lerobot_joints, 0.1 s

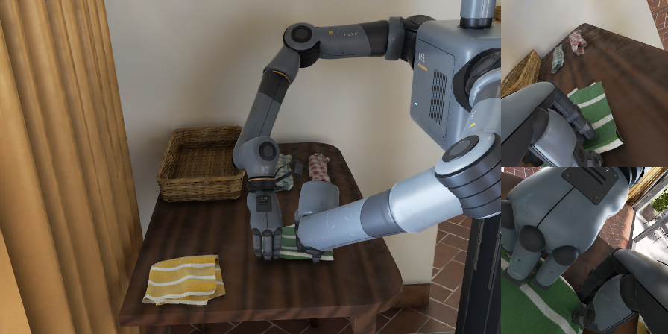R joints 89 28 -116 77 -38 26 119, 487 94 18, 0 -10 -100, 0 100 -10, 7, tips 16 32 124, 24 56 126, 6 55 126, -13 51 121. L joints 51 73 -88 110 -58 29 102, 391 95 20, 3 -10 -99, -1 99 -10, 17, tips 16 -17 124, 24 -49 124, 6 -52 125, -13 -49 121. Torso joints 616. Base. Camera 538 1063 648, -1 -92 -40, -100 3 -4
{"right_j1.pos": 89.3, "right_j2.pos": 28.1, "right_j3.pos": -116.3, "right_j4.pos": 77.3, "right_j5.pos": -37.9, "right_j6.pos": 25.7, "right_j7.pos": 119.3, "right_grip.pos": 8, "right_thumb_x.pos": 15.9, "right_thumb_y.pos": 31.7, "right_thumb_z.pos": 124.2, "right_index_x.pos": 24.3, "right_index_y.pos": 56.2, "right_index_z.pos": 125.9, "right_middle_x.pos": 5.6, "right_middle_y.pos": 55.2, "right_middle_z.pos": 125.5, "right_ring_x.pos": -12.9, "right_ring_y.pos": 50.8, "right_ring_z.pos": 121.5, "left_j1.pos": 51.4, "left_j2.pos": 73.2, "left_j3.pos": -87.8, "left_j4.pos": 109.6, "left_j5.pos": -58.0, "left_j6.pos": 28.6, "left_j7.pos": 102.5, "left_grip.pos": 18, "left_thumb_x.pos": 16.0, "left_thumb_y.pos": -16.6, "left_thumb_z.pos": 124.0, "left_index_x.pos": 23.6, "left_index_y.pos": -48.6, "left_index_z.pos": 124.2, "left_middle_x.pos": 5.6, "left_middle_y.pos": -51.8, "left_middle_z.pos": 125.1, "left_ring_x.pos": -12.7, "left_ring_y.pos": -48.9, "left_ring_z.pos": 121.3, "t1.pos": 615.8, "forward.pos": 0.0, "left.pos": 0.0, "turn_left.pos": 0.0}

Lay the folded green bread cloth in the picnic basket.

{"right_j1.pos": 89.3, "right_j2.pos": 28.1, "right_j3.pos": -116.4, "right_j4.pos": 77.0, "right_j5.pos": -38.0, "right_j6.pos": 26.0, "right_j7.pos": 119.1, "right_grip.pos": 0, "right_thumb_x.pos": 16.4, "right_thumb_y.pos": 34.3, "right_thumb_z.pos": 123.3, "right_index_x.pos": 23.3, "right_index_y.pos": 47.2, "right_index_z.pos": 123.9, "right_middle_x.pos": 5.6, "right_middle_y.pos": 55.6, "right_middle_z.pos": 124.8, "right_ring_x.pos": -12.2, "right_ring_y.pos": 48.5, "right_ring_z.pos": 121.3, "left_j1.pos": 50.0, "left_j2.pos": 72.7, "left_j3.pos": -87.1, "left_j4.pos": 109.0, "left_j5.pos": -56.7, "left_j6.pos": 28.4, "left_j7.pos": 100.5, "left_grip.pos": 3, "left_thumb_x.pos": 17.0, "left_thumb_y.pos": -30.6, "left_thumb_z.pos": 123.0, "left_index_x.pos": 23.6, "left_index_y.pos": -45.6, "left_index_z.pos": 123.2, "left_middle_x.pos": 5.6, "left_middle_y.pos": -49.8, "left_middle_z.pos": 124.1, "left_ring_x.pos": -12.2, "left_ring_y.pos": -48.0, "left_ring_z.pos": 121.2, "t1.pos": 615.0, "forward.pos": 0.0, "left.pos": 0.0, "turn_left.pos": 0.0}
